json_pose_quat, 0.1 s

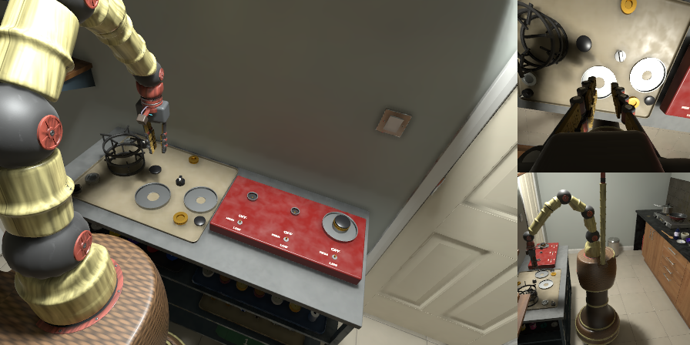R 555 109 213, 0 -1 -100, 19 -98 1, 27. Base. Camera -166 -377 912, 72 11 -68, 28 -95 14
{"arm": {"position": [0.555, 0.109, 0.213], "rotation": [0.006, 0.995, 0.097, 0.001], "gripper": 0.027}, "base": [0.000, 0.000, 0.000]}

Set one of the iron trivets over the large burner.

{"arm": {"position": [0.555, 0.170, 0.216], "rotation": [-0.001, 0.994, 0.105, 0.005]}}
